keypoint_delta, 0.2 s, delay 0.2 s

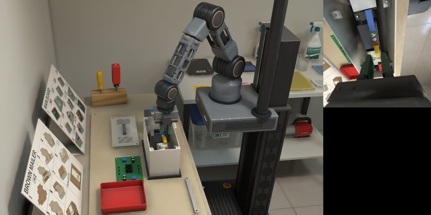R 31 939 1357, 0 100 -1, 99 0 14, 21. Base. Camera 1920, 1 52 85, 100 -2 0

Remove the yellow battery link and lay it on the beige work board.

R500542500500500500500500499 B500500500
